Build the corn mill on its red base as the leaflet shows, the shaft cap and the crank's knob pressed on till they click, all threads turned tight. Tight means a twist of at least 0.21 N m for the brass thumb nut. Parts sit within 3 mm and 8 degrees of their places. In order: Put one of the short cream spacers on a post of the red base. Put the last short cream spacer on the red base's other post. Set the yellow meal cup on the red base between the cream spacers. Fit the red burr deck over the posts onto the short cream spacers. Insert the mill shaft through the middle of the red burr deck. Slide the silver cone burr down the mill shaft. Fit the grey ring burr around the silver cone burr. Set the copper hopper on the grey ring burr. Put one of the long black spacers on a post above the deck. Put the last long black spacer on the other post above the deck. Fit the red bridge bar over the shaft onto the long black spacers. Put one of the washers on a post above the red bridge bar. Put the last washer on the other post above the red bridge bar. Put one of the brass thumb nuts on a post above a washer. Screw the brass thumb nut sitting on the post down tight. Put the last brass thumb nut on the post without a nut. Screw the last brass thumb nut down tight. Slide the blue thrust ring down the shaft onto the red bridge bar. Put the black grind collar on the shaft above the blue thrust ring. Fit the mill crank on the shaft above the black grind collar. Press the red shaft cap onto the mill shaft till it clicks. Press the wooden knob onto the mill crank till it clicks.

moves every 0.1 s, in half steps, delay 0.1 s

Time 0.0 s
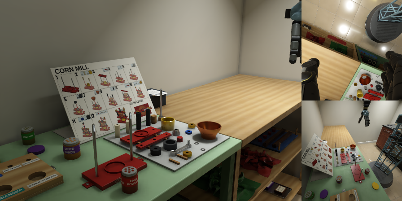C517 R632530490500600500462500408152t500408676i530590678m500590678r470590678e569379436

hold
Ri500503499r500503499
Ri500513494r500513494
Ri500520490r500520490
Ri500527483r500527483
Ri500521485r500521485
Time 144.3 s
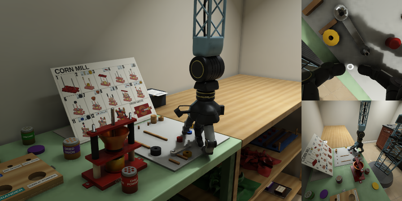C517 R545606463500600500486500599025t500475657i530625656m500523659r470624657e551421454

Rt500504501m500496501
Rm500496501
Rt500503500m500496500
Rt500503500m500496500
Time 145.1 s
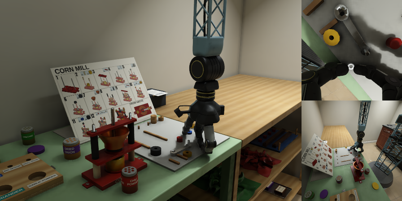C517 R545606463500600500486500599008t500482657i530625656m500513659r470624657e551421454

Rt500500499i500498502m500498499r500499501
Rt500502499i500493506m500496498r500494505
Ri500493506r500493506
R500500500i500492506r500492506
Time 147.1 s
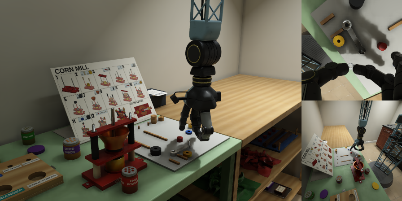C517 R540592461500600500480500598008t500482658i530600674m500512659r470600674e550410448

R408438470500470500500
R405438469500470500500
R405438469500470500500e473456444
R406440467499470498500e479460448
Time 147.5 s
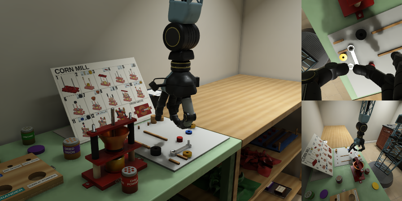C517 R521579455500600500461499592008t500482658i530600674m500512659r470600674e543399436

R407440468499470498500
R405438469500470500500
R407440468500470500500
R412444471500472500500
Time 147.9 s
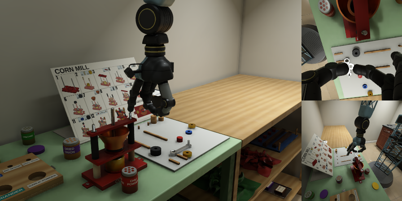C517 R502567449500600500442500581008t500482658i530600674m500512659r470600674e539392426

R419452472498474501500
R437472481498480501500
R456494484500486500500
R478506491
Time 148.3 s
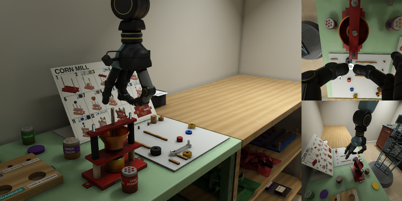C517 R488559444500600500429500571008t500482658i530600674m500512659r470600674e537388420

hold
hold
hold
hold
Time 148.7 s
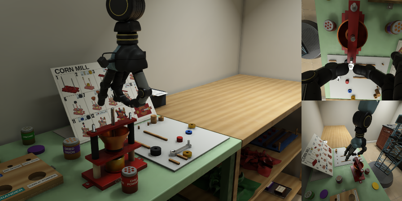C517 R486560443500600500428500570008t500482658i530600674m500512659r470600674e535389418

R498514501
R500524500
R501528502
R500522500
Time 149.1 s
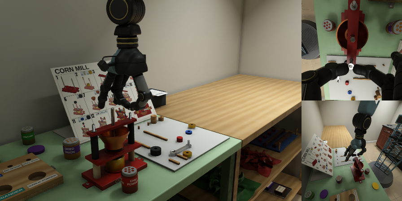C517 R486563443500600500428500570008t500482658i530600674m500512659r470600674e534391419

R500518500
R500512500
R500506500
hold
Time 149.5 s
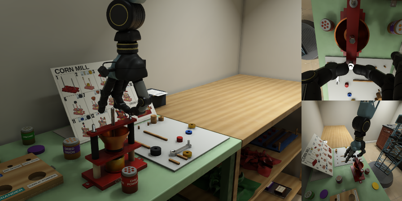C517 R486566444500600500428500570008t500482658i530600674m500512659r470600674e532394420

hold
hold
R500516500
R500528500
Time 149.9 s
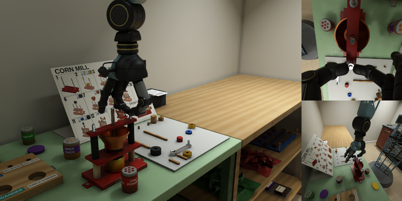C517 R486566444500600500428500570008t500482658i530600674m500512659r470600674e532394420

R500524500
R500508500
hold
hold
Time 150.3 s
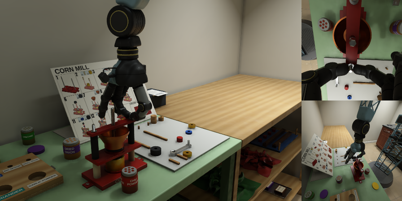C517 R486570443500600500428500570008t500482658i530600674m500513659r470600674e530397421

hold
Rt500502499m500498499
Rt500501500m500499500
Rt500499500m500501500
hold
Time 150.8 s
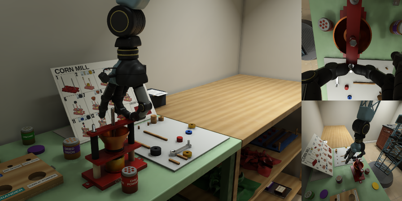C517 R486570443500600500428500570008t500482658i530600674m500513660r470600674e530397421

Rt500498500m500502500
Rt500497500m500502500
Rt500493500i500502499m500506500r500502499
Rt500489501i500513492m500510500r500513493
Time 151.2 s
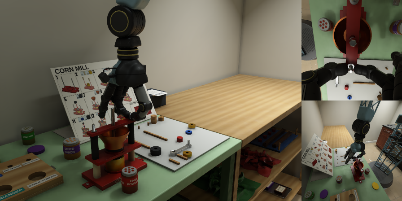C517 R486570443500600500428500570011t500480657i530600674m500515659r470600674e530397421

Rt500489501i500516490r500518489
Rt500494501i500515490m500505501r500516489
Rt500501500i500512491r500512491
Ri500508493r500508494
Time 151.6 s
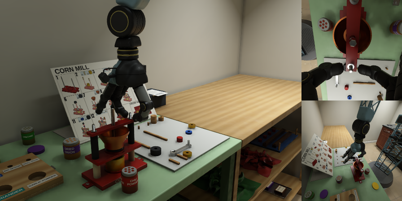C517 R486570443500600500428500570030t500470658i530617663m500523660r470618663e530397421

Rt500503500i500505495r500505496
Ri500504496
R500490500i500503497
R500474500i500503497r500501499
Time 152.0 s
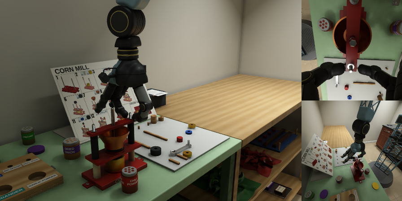C517 R486570443500600500428500570027t500473658i530620661m500524660r470624658e530397421

R500460500
R500458500i500503497
R500468500i500503497
Ri500503497r500502498
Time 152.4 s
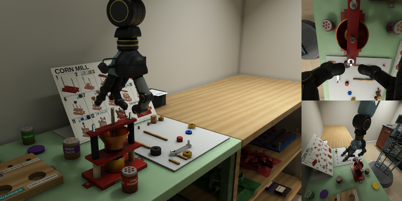C517 R486563443500600500428500570027t500473658i530618663m500524660r470623658e533392419

Ri500503497
hold
Ri500505496
Ri500507494m500501500
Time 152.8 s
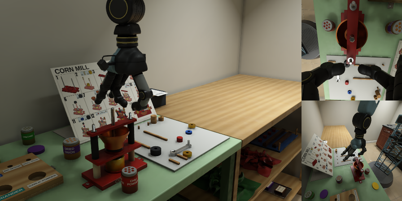C517 R485562444500600500428500570027t500473658i530615665m500524660r470623659e534390419

Rt500493508m500508507
Rt500475518i500505495m500528518
Rt500452519m500551518
Rt500447511i500505496m500555509
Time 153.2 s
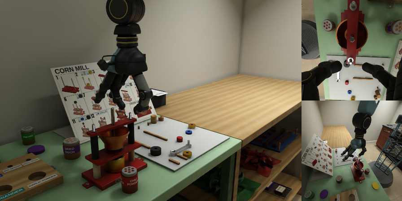C517 R486562444500600500428500570061t500459671i530619662m500543675r470623659e534390419

Rt500461502
Rt500476496m500517497
Ri500504496
Ri500503497
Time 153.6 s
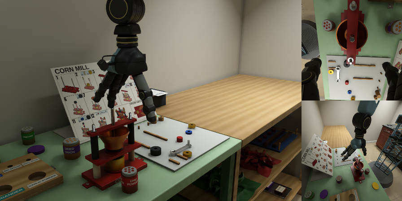C517 R486562444500600500428500570152t500411677i530622660m500589679r470623659e534390419

R503498501t500500499m500499500r500502498
R511492513500498500500t500504500m500495500
R523490528t500507500m500492500
R540502549t500509500m500490500
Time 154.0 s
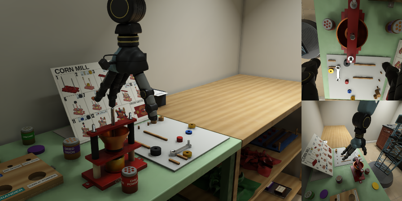C517 R487561445500600500428500569152t500411676i530621660m500586679r470622659e534390419

R554518565t500510499m500490499
R563532577t500509499m500490499
R566536580t500507500m500490500
R567538582500498500500t500506500m500490500
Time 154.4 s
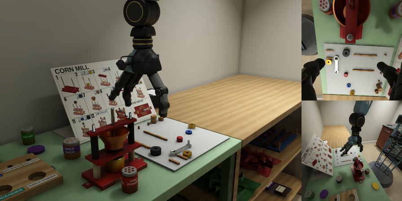C517 R498565458500600500428500569127t500423676i530621660m500573678r470622659e541392428

R567536582t500507500m500490500
R567538582t500507500m500489500
R567538584t500508500m500489500
R569538581t500508500m500489500e558538564
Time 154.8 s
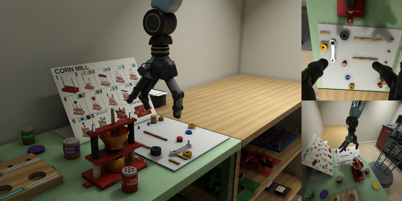C517 R511573474500600500427500568106t500430676i530621660m500560678r470622659e549399440

R567536582501498502500t500509500m500489500e562538562
R569536581t500509499m500489500
R567536582t500509499m500488500
R567538582t500509500m500488500
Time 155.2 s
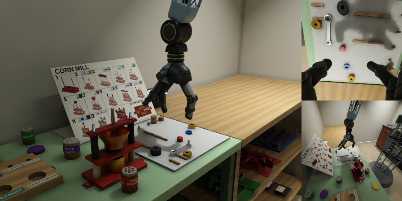C517 R525580491500600500426500568083t500440676i530621660m500546678r470622659e561407453

R566538580t500509500m500488500
R563536579502498499500t500510500m500495500
R557536568t500510500m500495500
R540538549t500511500m500496500
